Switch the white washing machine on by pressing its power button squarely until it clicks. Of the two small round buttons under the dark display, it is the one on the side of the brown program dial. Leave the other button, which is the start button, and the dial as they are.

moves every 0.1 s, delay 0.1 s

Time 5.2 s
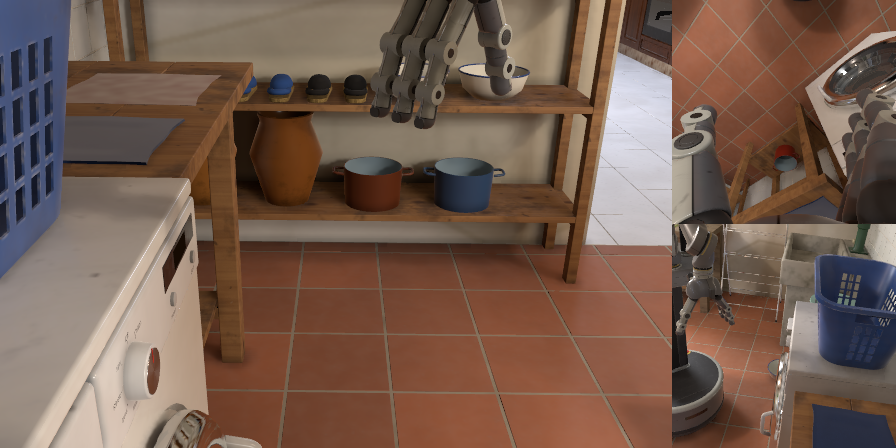C524 R533547442500600500429500430152t500408676i530590678m500590678r470590678e591433376

hold
Rt500509504i500495502m500495502r500495502
Rt500540512i500476509m500476509r500476509
Rt500581510i500449513m500449513r500449513
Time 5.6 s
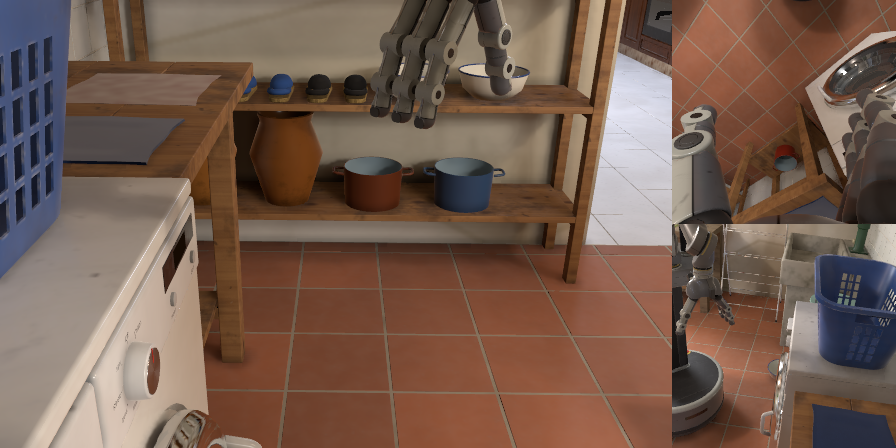C524 R533547442500600500429500430152t500411678i530588679m500588679r470588679e591433376

Rt500614491i500434509m500434509r500434509
Rt500607475i500441503m500441503r500441503
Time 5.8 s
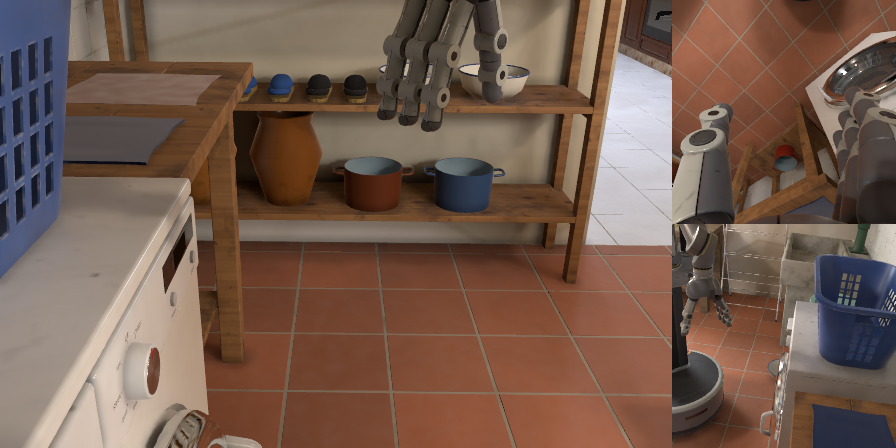C524 R533547442500600500429500430111t500437686i530571686m500571686r470571686e591433376

Rt500573472
Ri500490499m500490499r500490499
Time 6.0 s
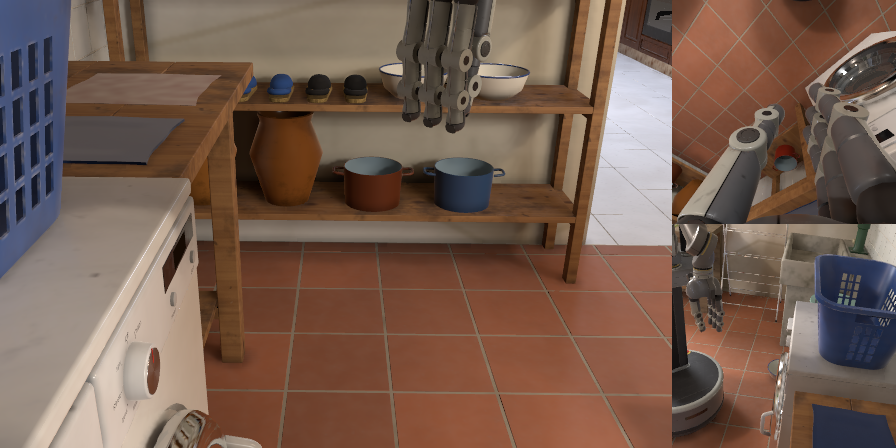C524 R533547442500600500429500430000t500505682i530529691m500529691r470529691e591433376

Rt500519489i500497499m500488498r500497499
Rt500512490i500495490m500473488r500495490
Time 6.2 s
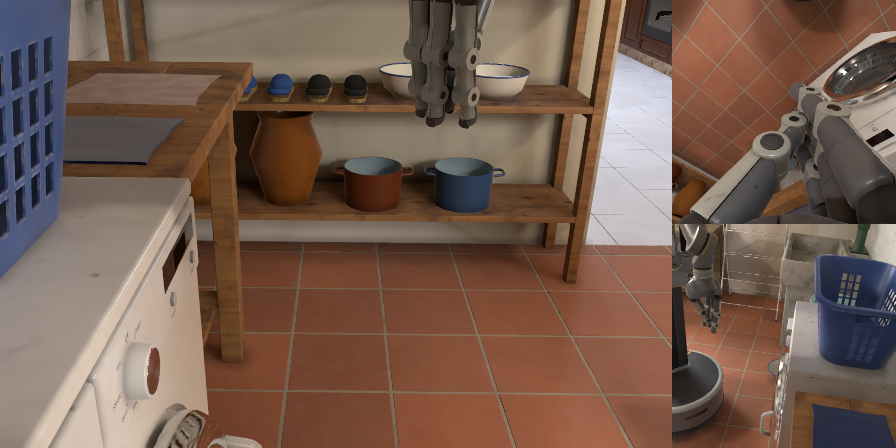C524 R533547442500600500429500430000t500520676i530516690m500536692r470516690e591433376

Rt500493499i500492470m500469467r500492470
Rt500483499i500499450m500477448r500499450
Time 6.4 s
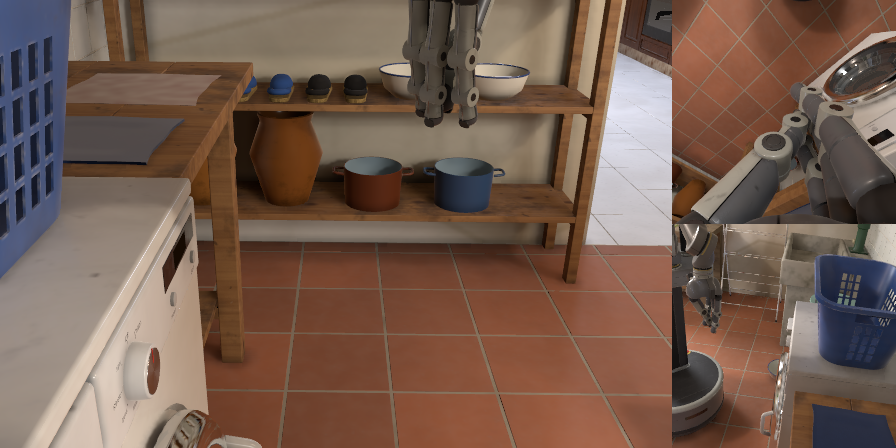C524 R533547442500600500429500430000t500521676i530513688m500535691r470513688e591433376

Rt500478500i500507457m500482450r500507457
Ri500510472m500480456r500510472
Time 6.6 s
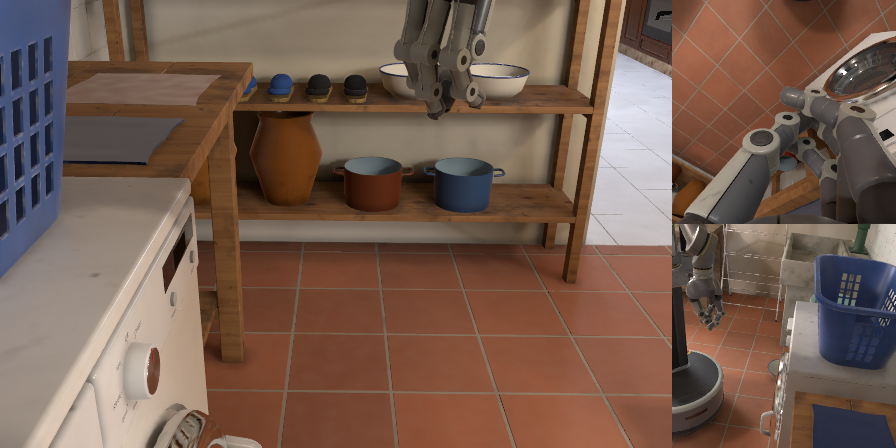C524 R533547442500600500429500430000t500518670i530505651m500535671r470505651e591433376

Rt500489501i500506492m500491476r500506492
Rt500494500i500503496m500500493r500503496
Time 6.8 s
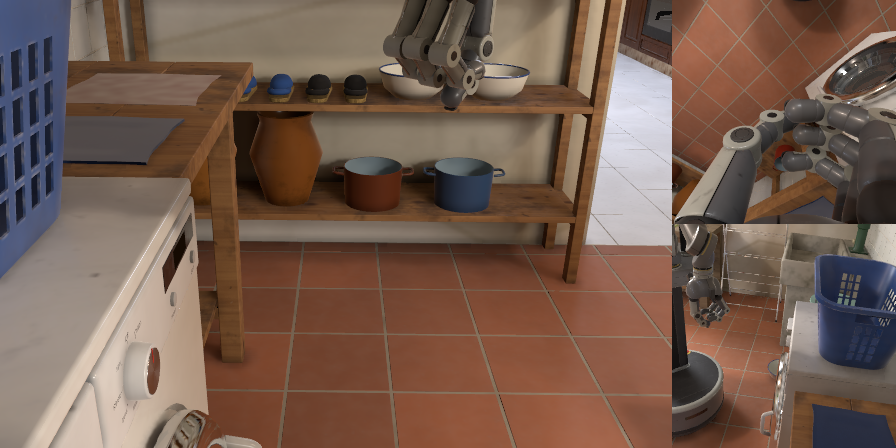C524 R533547442500600500429500430000t500502675i530512636m500516637r470512636e591433376

Rt500497500i500502497m500501498r500502497
Rt500498501i500501497m500499498r500501497
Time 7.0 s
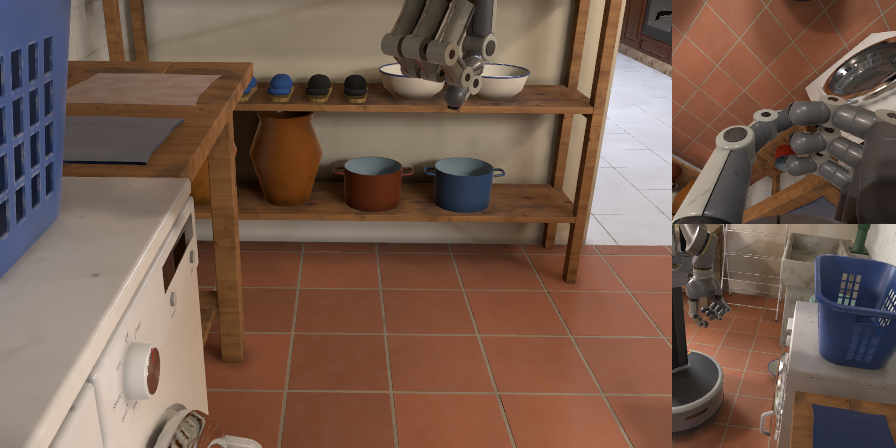C524 R533547442500600500429500430000t500500674i530513634m500517634r470513634e591433376

Re507501506
Rt500500501e512502510
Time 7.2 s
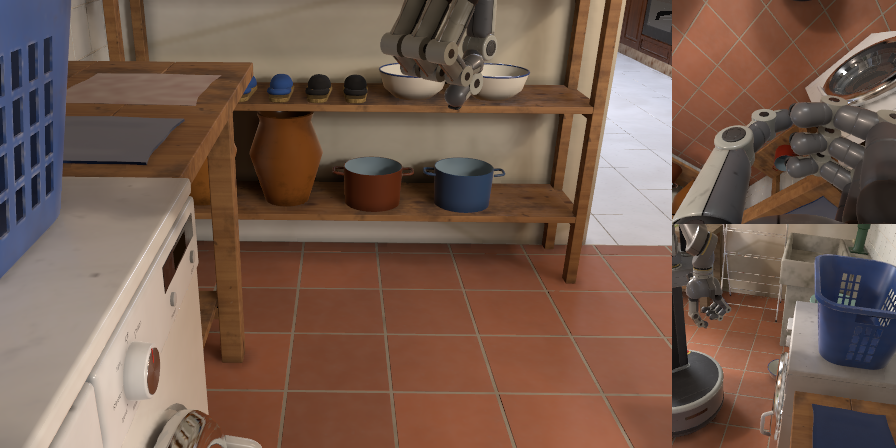C524 R533547442500600500429500430000t500498675i530514632m500516633r470514632e592433377

Rt500501501e512503510
Rm500499500e511503509
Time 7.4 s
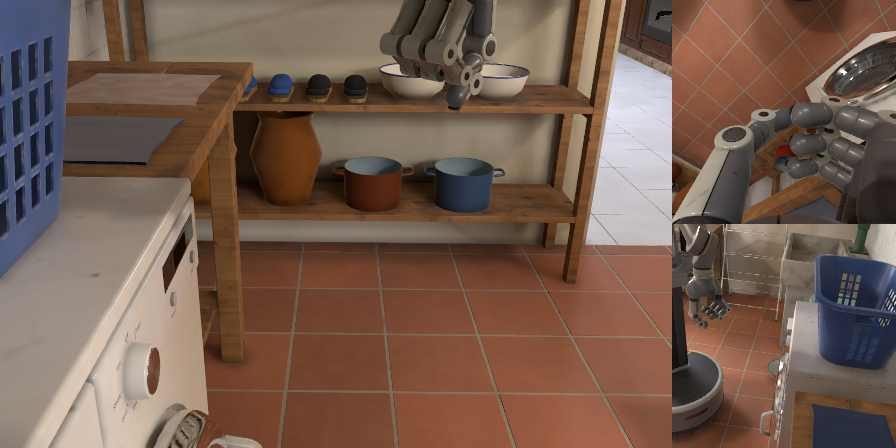C524 R533547442500600500429500430000t500498675i530514632m500516633r470514632e595434380

Re512503509
Rt500501500e512504510
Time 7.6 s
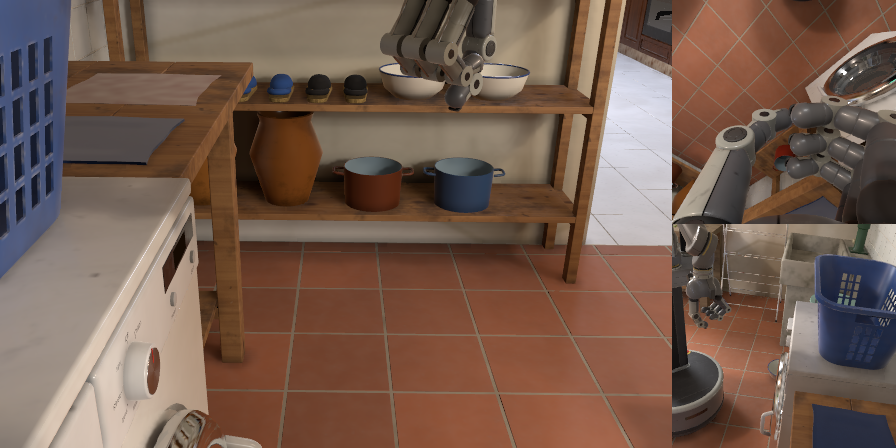C524 R533547442500600500429500430000t500499676i530514632m500516633r470514632e596434381

Rt500501500e512504510
Re512504510
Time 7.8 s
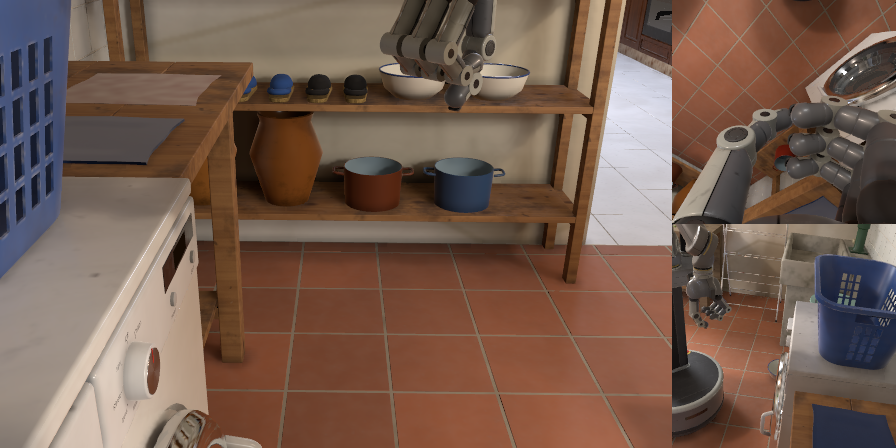C524 R533547442500600500429500430000t500499676i530514632m500515633r470514632e600435384

Re512505511
R499501499500500501500e511505509
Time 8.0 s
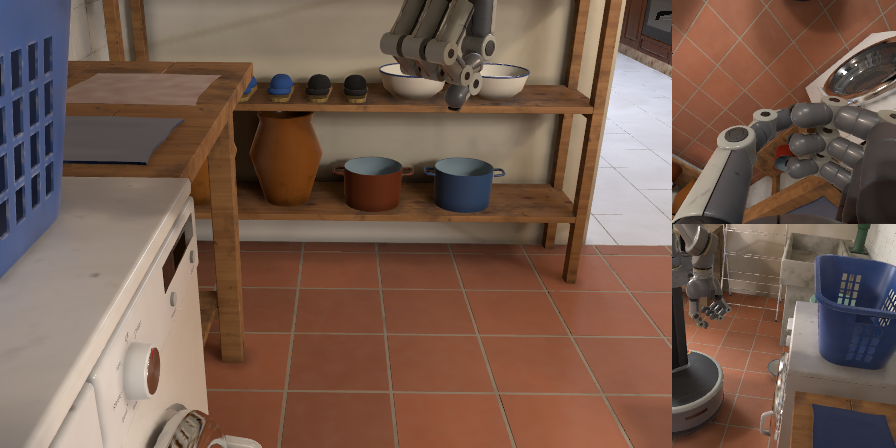C524 R533547442500600500429500430000t500500676i530514632m500515633r470514632e601436385

R496502497500501504500
R491506494499502508500
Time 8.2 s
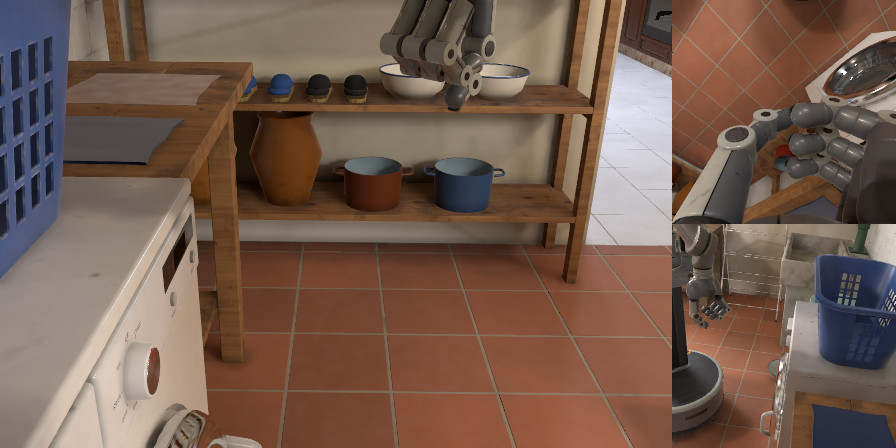C524 R533547442499600500429500430000t500500676i530514632m500515633r470514632e604437387

R486512491499503513500
R482520489499503516500
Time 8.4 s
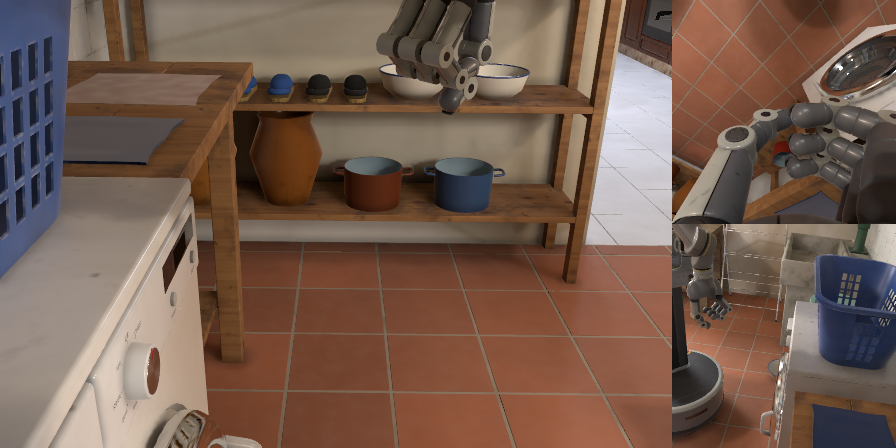C524 R531548441494600500428495431000t500500676i530514632m500515633r470514632e606437387

R479525487499503518500
R477527486499504519500
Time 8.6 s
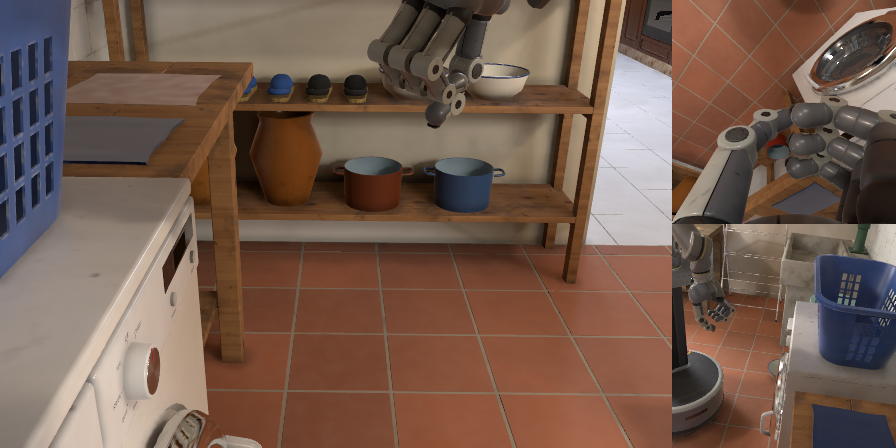C524 R525554438480598499427484433000t500500676i530514632m500515633r470514632e610438389

R476528486499504519500
R476528486499504519500
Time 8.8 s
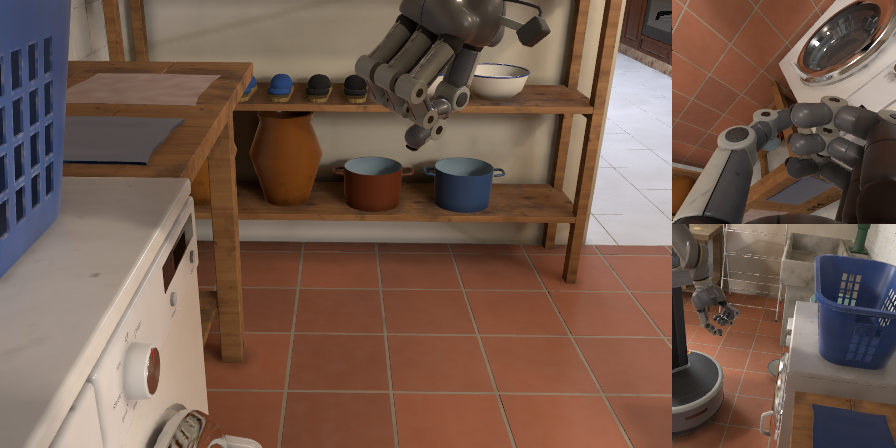C524 R520560435466594499428474436000t500500676i530514632m500515633r470514632e613441393

R476529486499504519500
R476529487499503519500
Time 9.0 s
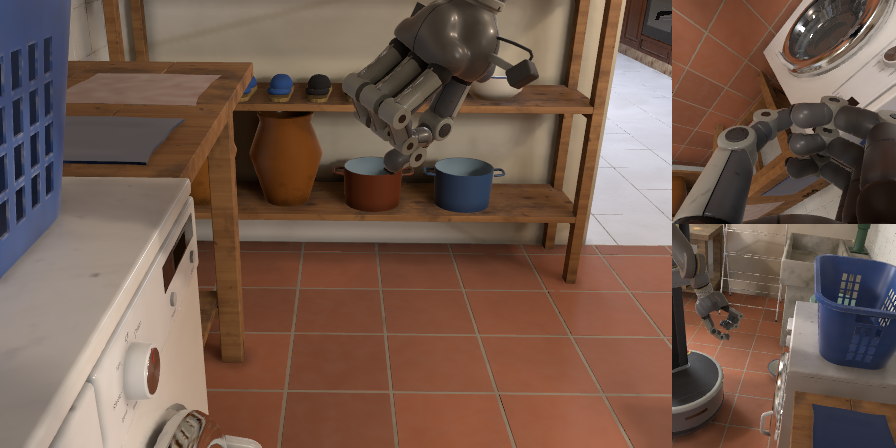C524 R514566432454589500430464438000t500500676i530514632m500515633r470514632e616446399

R476529488499503519500
R475528487499504519500
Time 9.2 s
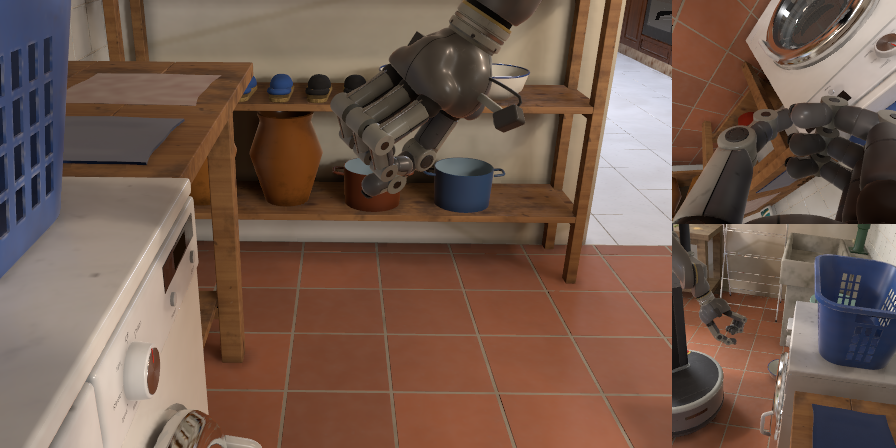C524 R510571430445584500433456440000t500500676i530514632m500515633r470514632e618449402

R475528487499504519500
R474528488499504519500
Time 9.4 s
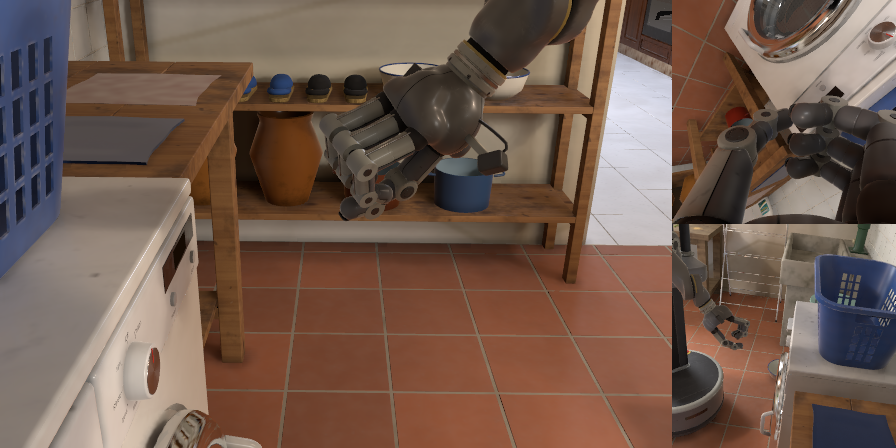C524 R504577427434575501438447442000t500500676i530514632m500515633r470514632e620458410

R474528489499504518500e509565532
R473528489500504518500e503567527
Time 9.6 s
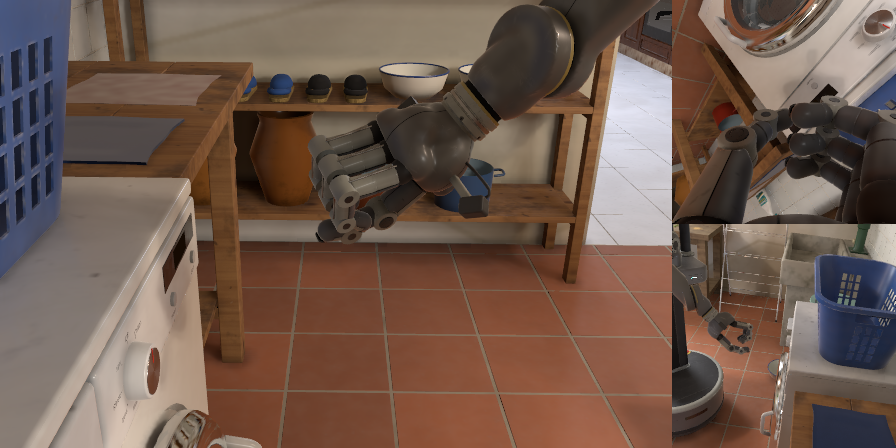C524 R498583424425566502444438444000t500500676i530514632m500515633r470514632e623471417

R471527488500504519500e497571522
R470525489499504519500e496572517
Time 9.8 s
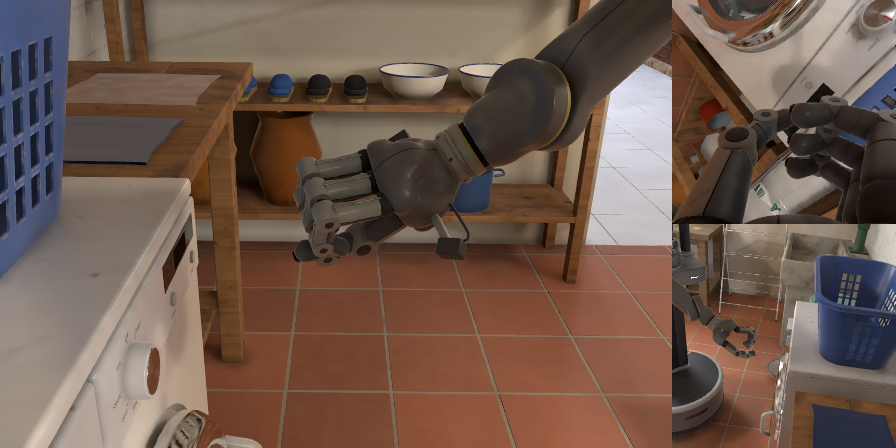C524 R490590422415553505453430447000t500500676i530514632m500515633r470514632e623493425

R470522490499504519500e490571511
R472519492499504518500
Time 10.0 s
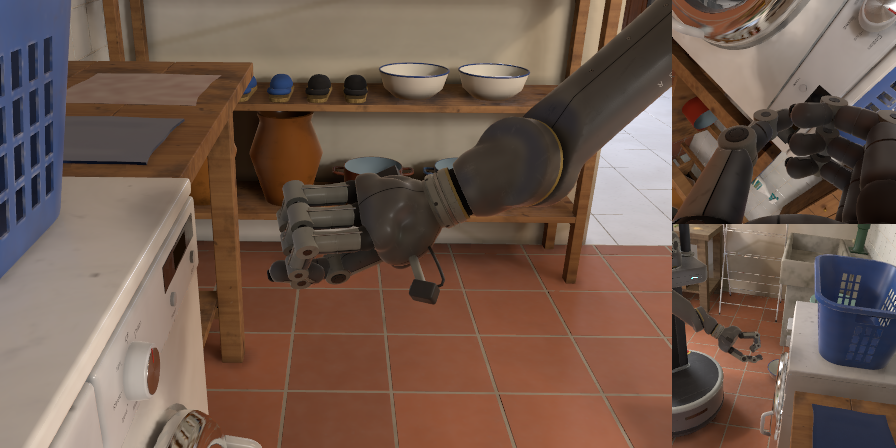C524 R483594420409540507462423449000t500500676i530514632m500515633r470514632e621507428

R475516494499503516500e495562501
R479511496500503512500e492551497
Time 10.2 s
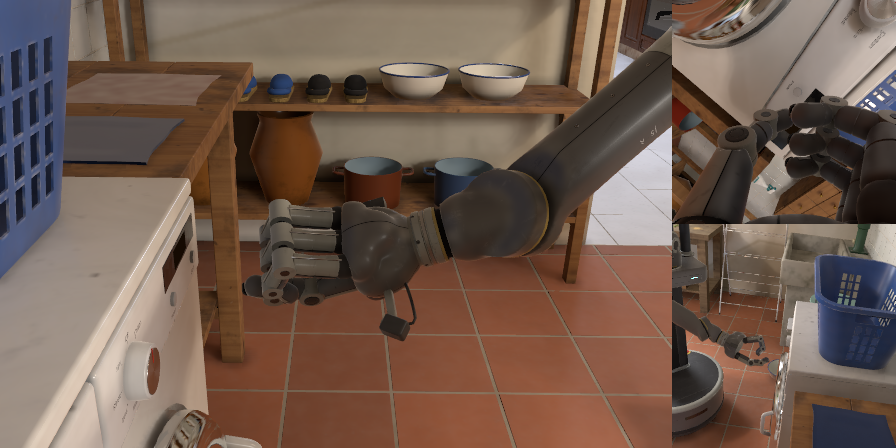C524 R477598418405529509471418450000t500500676i530514632m500515633r470514632e620521428

R482507496500502508500e492537496
R487504498500501505500e493522497
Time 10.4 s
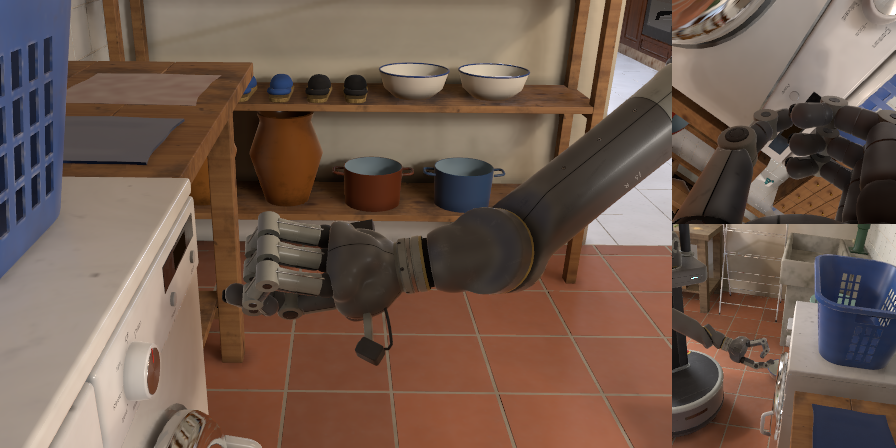C524 R472599418403521511476416451000t500500676i530514632m500515633r470514632e618529427

R492502499
R495501499
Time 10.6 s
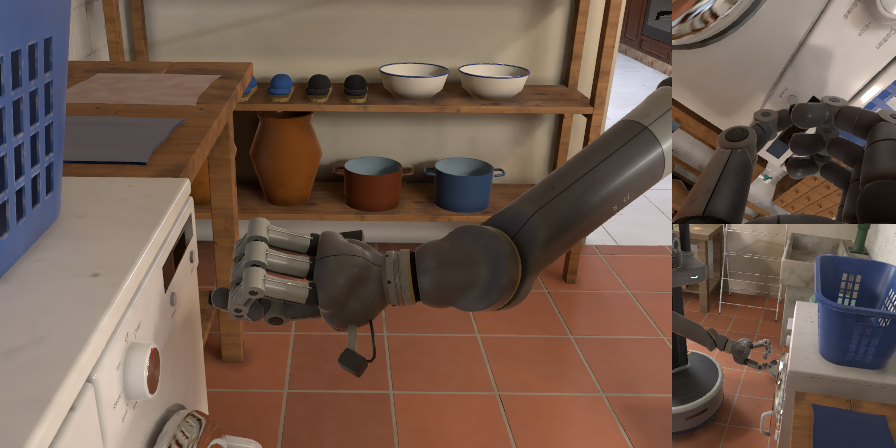C524 R470600417402518511479415451000t500500676i530514632m500515633r470514632e617532427

hold
R500500500
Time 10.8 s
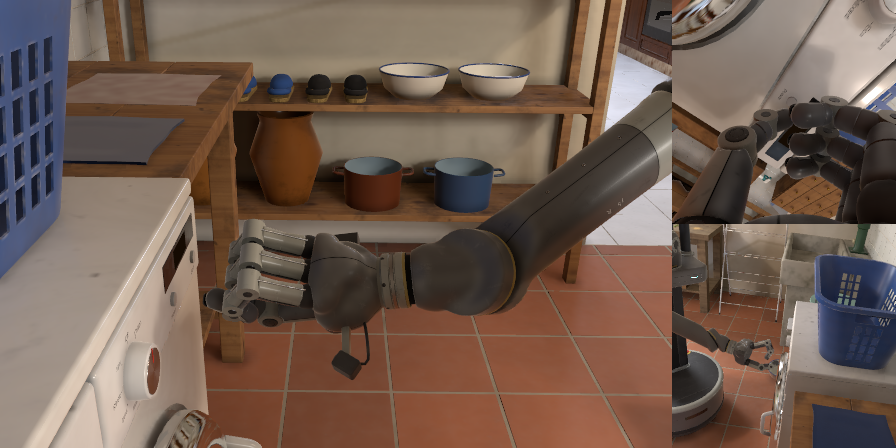C524 R469600417402518511479415451000t500500676i530514632m500515633r470514632e616532427

hold
hold
R499500500
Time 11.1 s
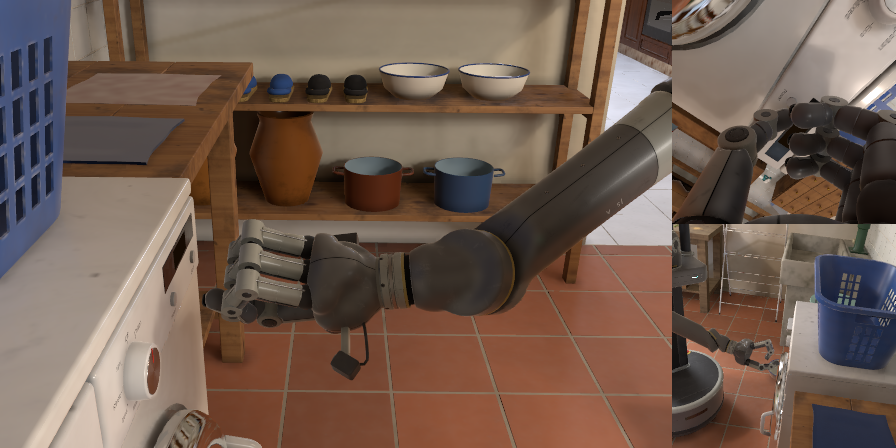C524 R469600417402518511479415451000t500500676i530514632m500515633r470514632e616532427

R497500499
R495500499
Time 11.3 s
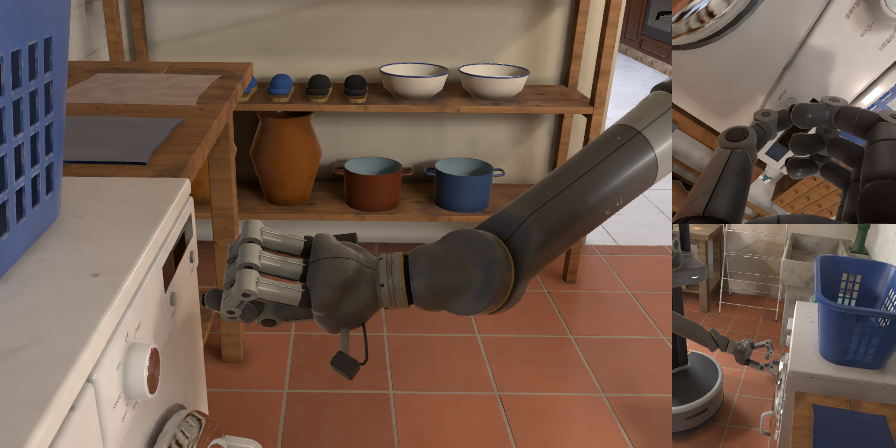C524 R468600417402518511479415451000t500500676i530514632m500515633r470514632e616532427

R494500499
R494499499
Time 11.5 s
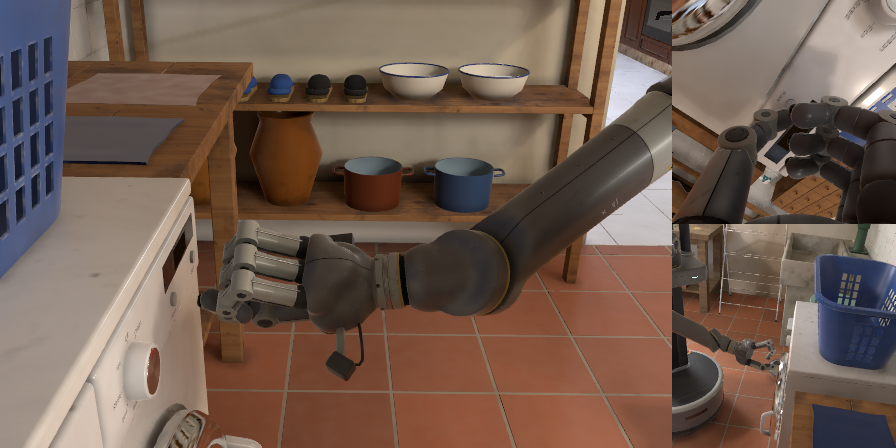C524 R467600417402518511479415451000t500500676i530514632m500515633r470514632e615532427

R495499499
R495500500
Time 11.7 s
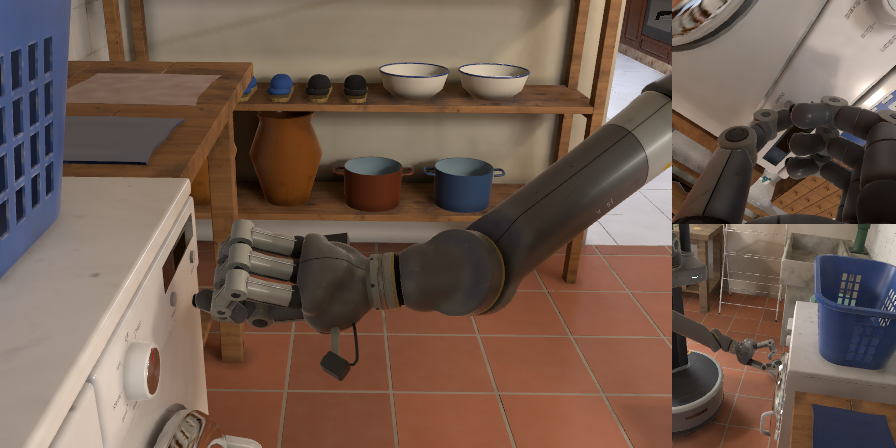C524 R466600417402518511479415451000t500500676i530514632m500515633r470514632e614532427

R495500500
R494500500
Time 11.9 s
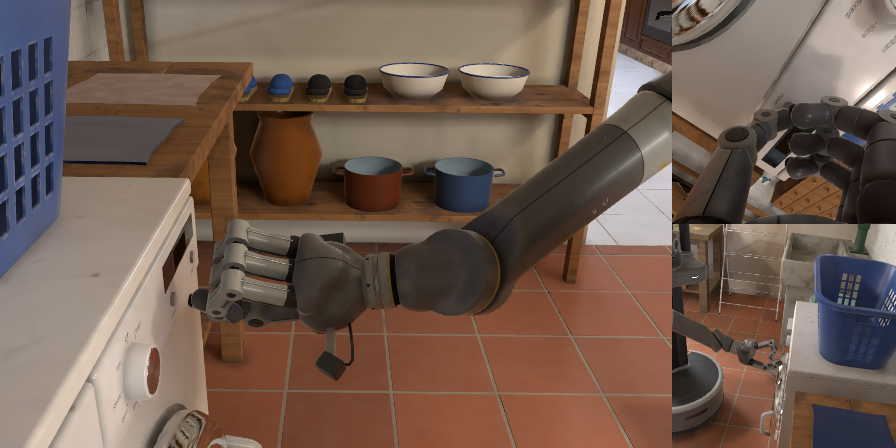C524 R465600417402518511479415451000t500500676i530514632m500515633r470514632e612532427

R494500500
R495500500
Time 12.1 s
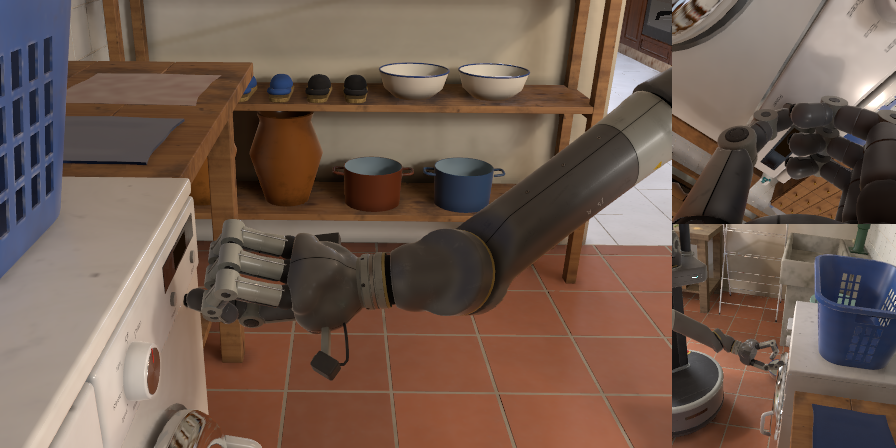C524 R463600417402518511479415451000t500500676i530514632m500515633r470514632e611532427

R495500500
R495500500
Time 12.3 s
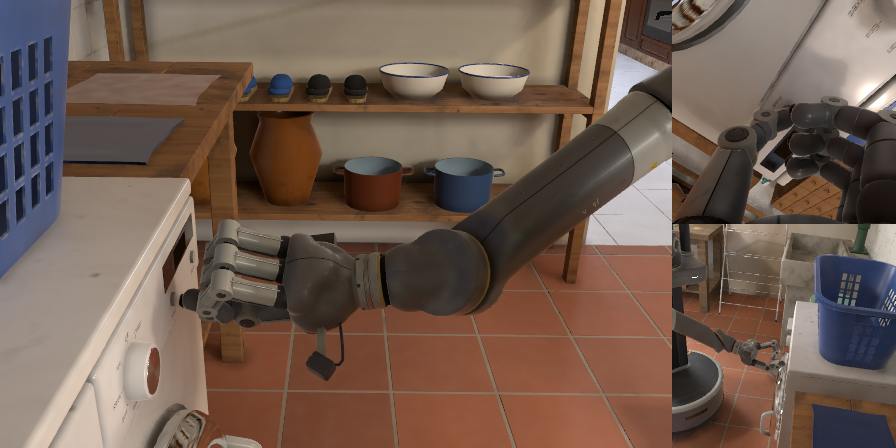C524 R462600417402518511479415451000t500500676i530514632m500515633r470514632e610532427

R496500500
R497499500
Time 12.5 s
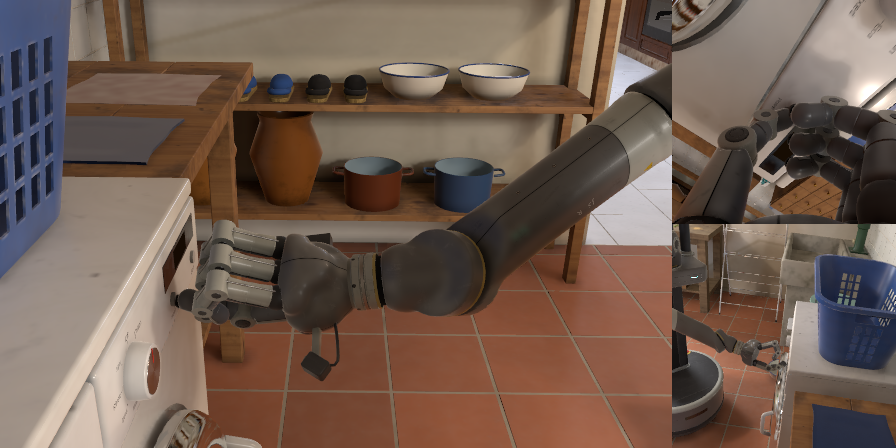C524 R461600417402518511479415451000t500500676i530514632m500515633r470514632e609532427

R496499500
R495499500
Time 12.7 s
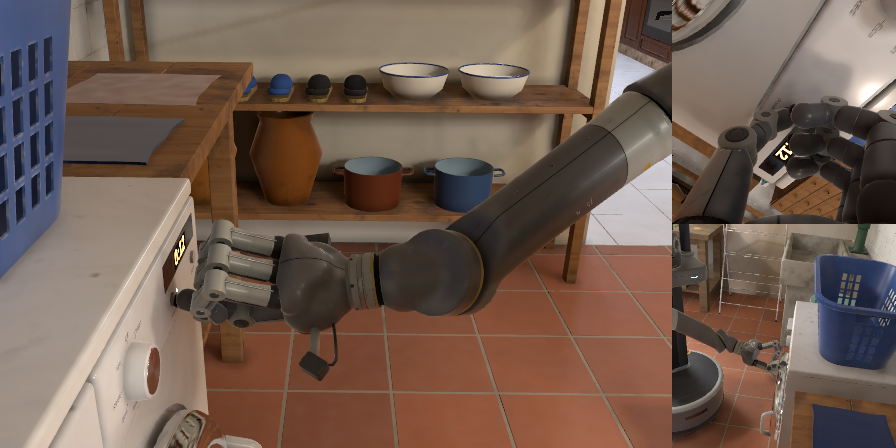C524 R461600417402518511479415451000t500500675i530514632m500515633r470514632e609532427

R500500500
hold
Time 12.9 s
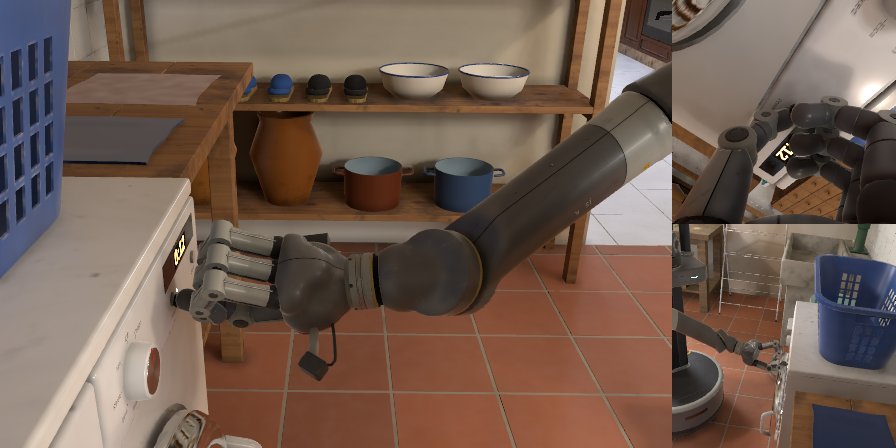C524 R461600417402518511479415451000t500500675i530514632m500515633r470514632e609532427

Rt500500501
hold
Rt500499501
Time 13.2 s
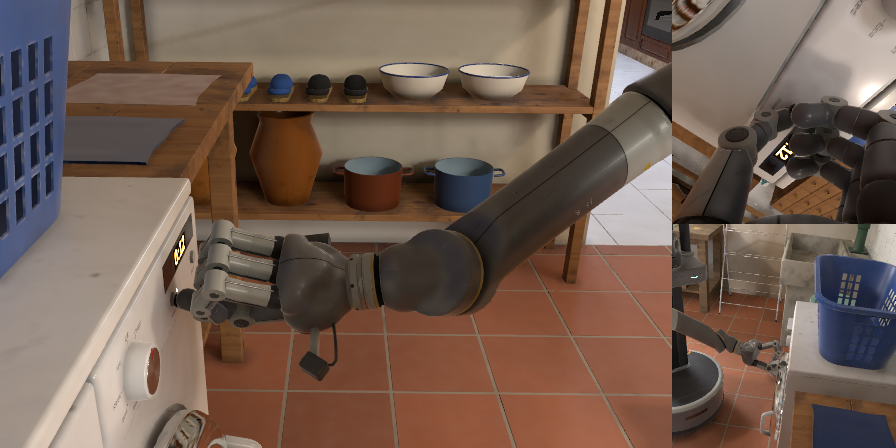C524 R461600417402518511479415451000t500501676i530514632m500515633r470514632e609532427

Rt500499501
R501499500
R507499500
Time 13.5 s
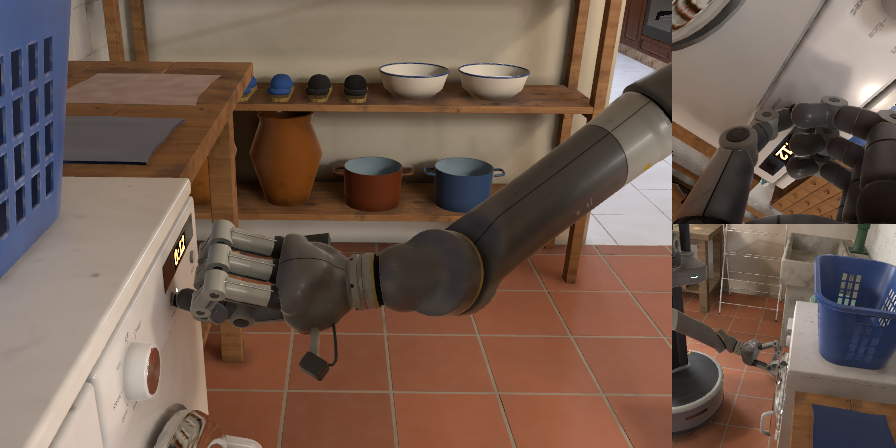C524 R461600417402518511479415451000t500500676i530514632m500515633r470514632e609532427

R516500500
R528500500
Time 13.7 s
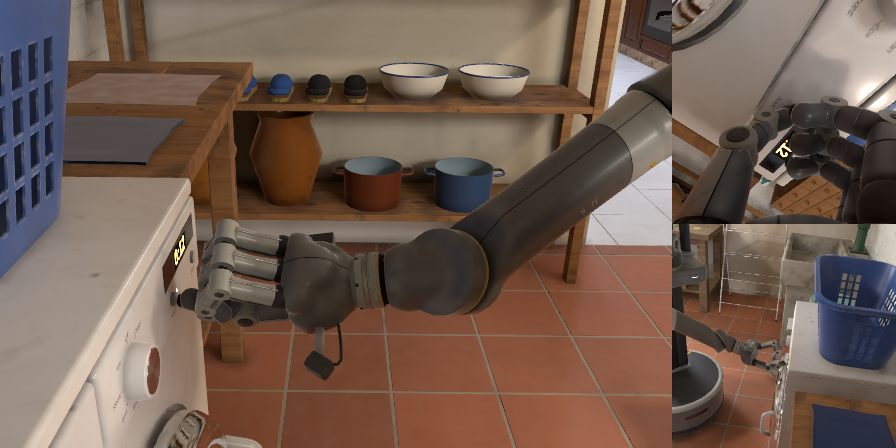C524 R464600417402518511479416451000t500500676i530514632m500515633r470514632e612532427

R537500499
R544500500t500500499
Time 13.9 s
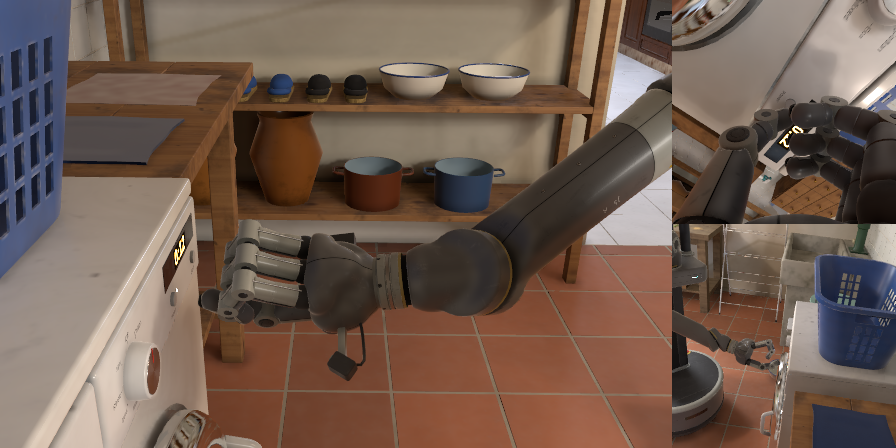C524 R473600417402518511479416451000t500500677i530514632m500515633r470514632e619530427

R548500500
R546500499
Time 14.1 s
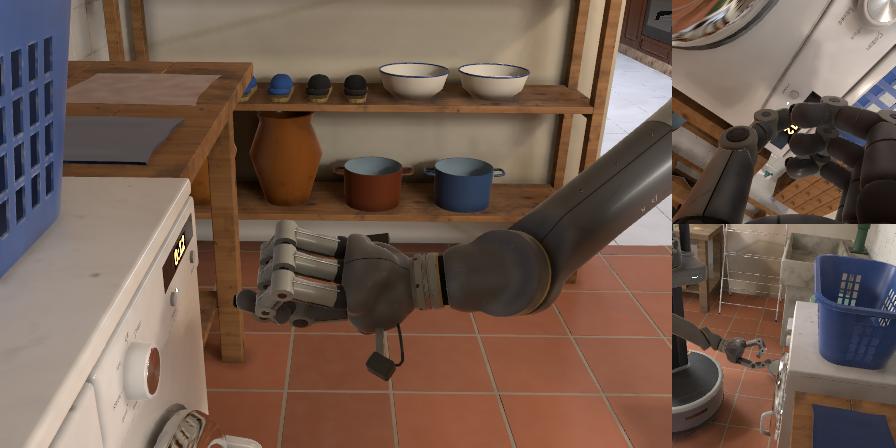C524 R483600417402518511478416451000t500500676i530514632m500515633r470514632e628528427

R539500499e537497493
R528500500
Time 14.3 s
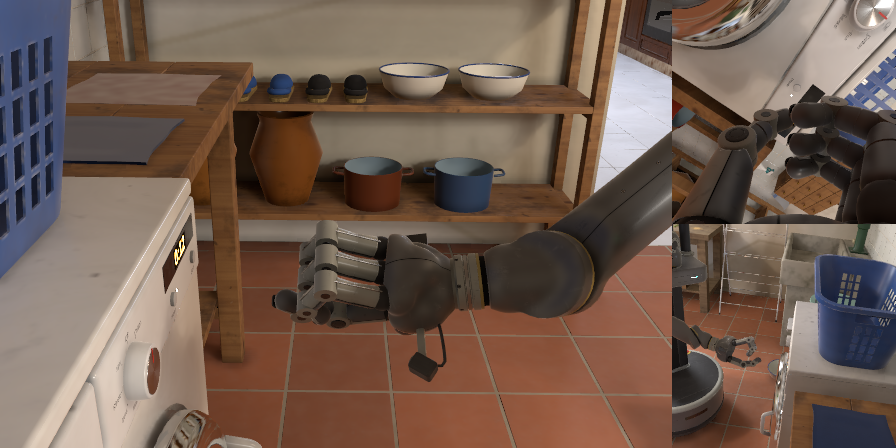C524 R490600416402518511478416451000t500500676i530514632m500515633r470514632e633528426

R519500500
R508500500
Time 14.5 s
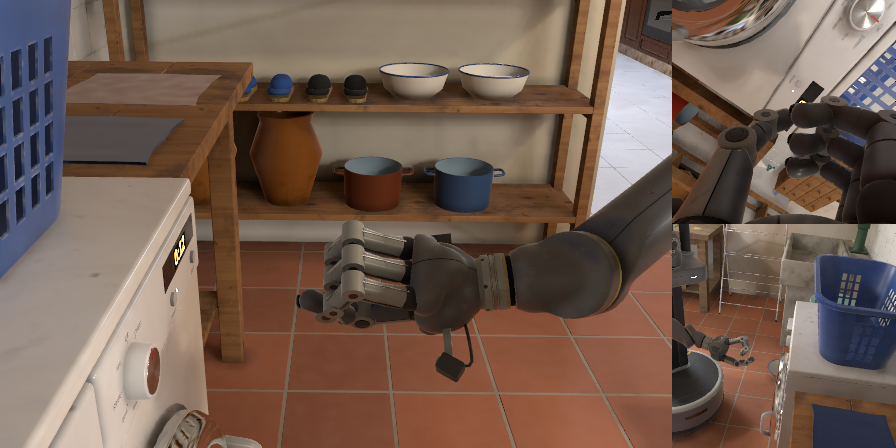C524 R496600417402518511479415451000t500500676i530514632m500515633r470514632e639527425

hold
R500501500
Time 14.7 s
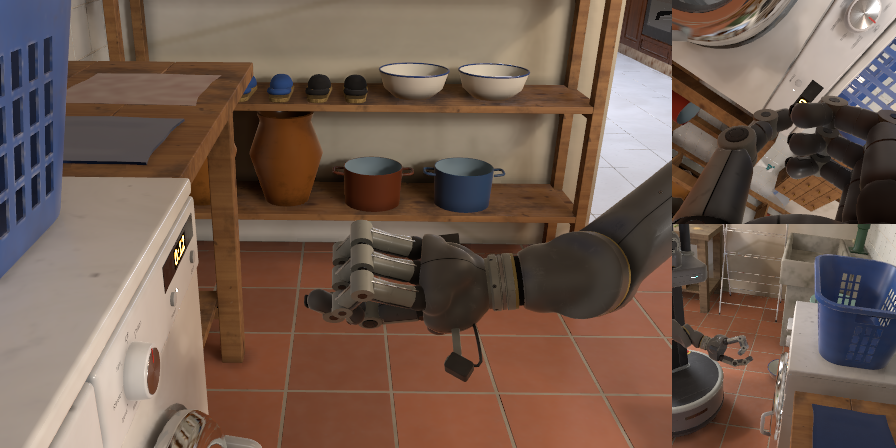C524 R497600417402518511479416451000t500500676i530514632m500515633r470514632e641527424

hold
hold
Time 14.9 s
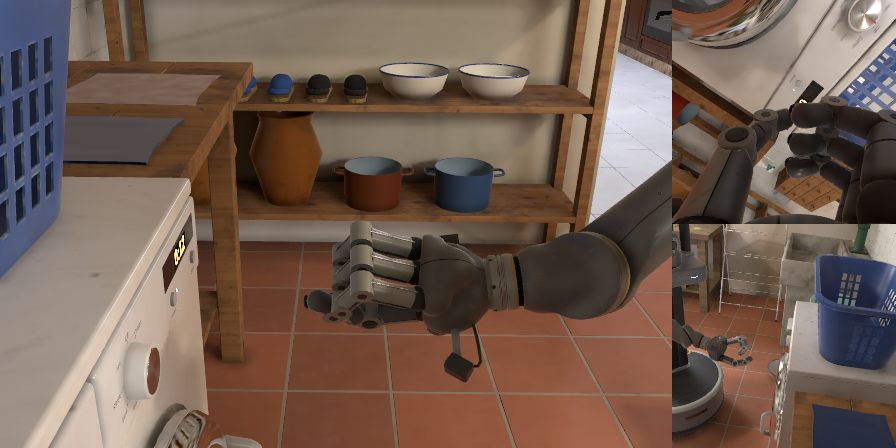C524 R497600416402518511479415451000t500500676i530514632m500515633r470514632e641527424

hold
hold
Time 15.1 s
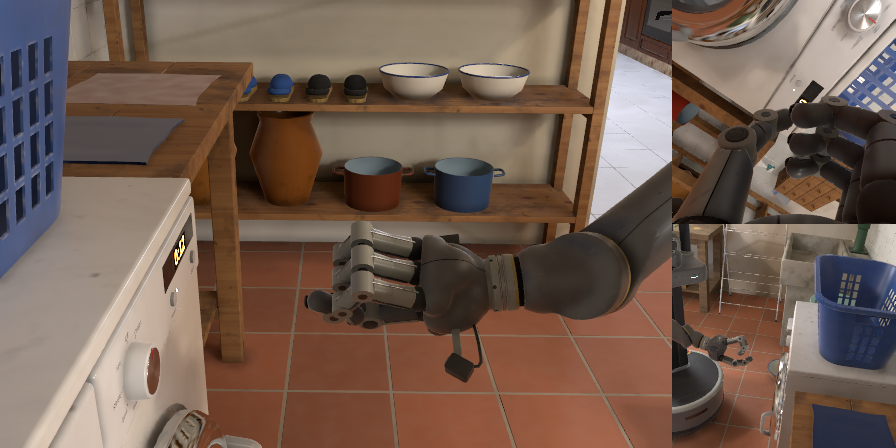C524 R497600416402518511479415451000t500500676i530514632m500515633r470514632e641527424

hold
hold
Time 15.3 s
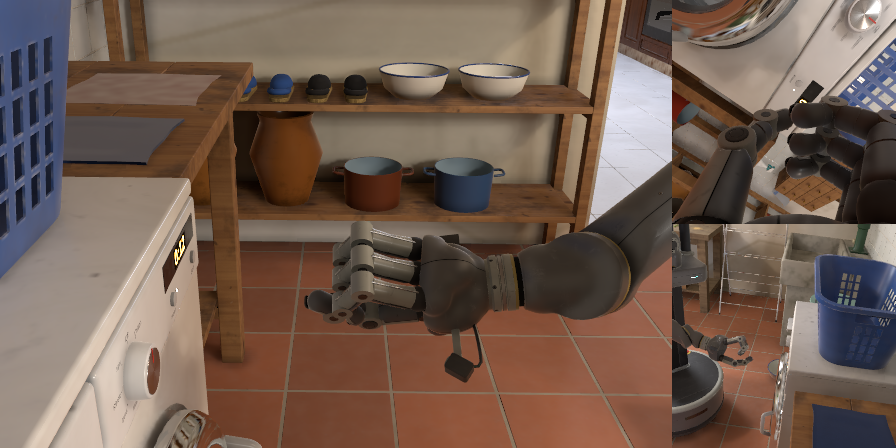C524 R497600416402518511479415451000t500500676i530514632m500515633r470514632e641527424

hold
hold
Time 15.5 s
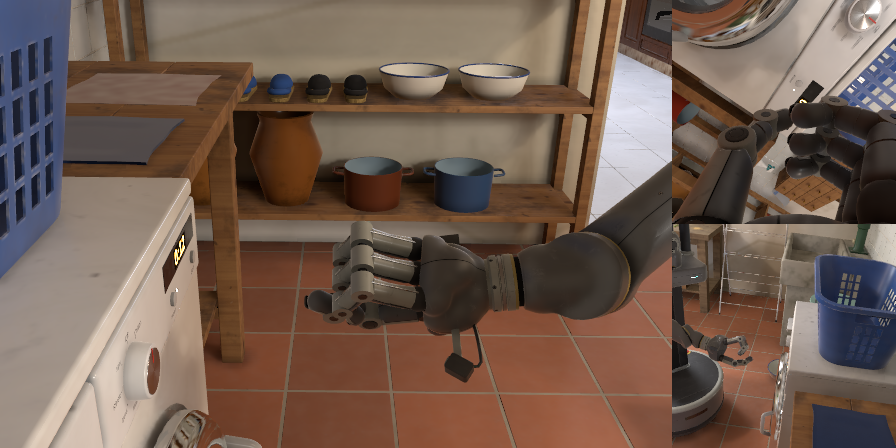C524 R497600416402518511479415451000t500500676i530514632m500515633r470514632e641527424

done
